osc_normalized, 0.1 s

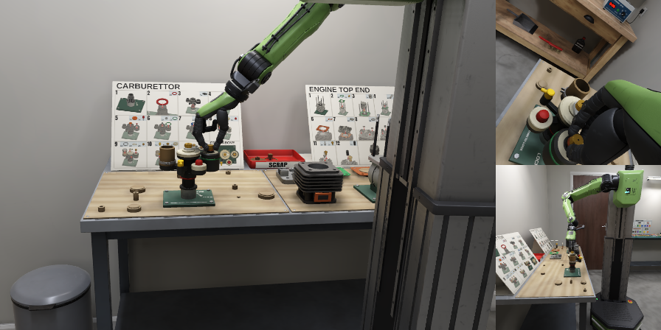R 288 -404 147, 0 -1 -100, 100 -2 0, 9, tips 15 36 124, 23 59 125, 6 59 125, -10 40 63. Base. Camera 220 719 414, -2 -96 -27, -100 1 4

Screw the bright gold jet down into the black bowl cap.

[0.000, 0.000, 0.000, 0.010, -0.011, -0.120, 1.00, 0.000, 0.000, 0.000, 0.001, -0.013, -0.003, 0.000, 0.000, 0.000, 0.000, 0.000, -0.014, 0.000, 0.000, 0.000]
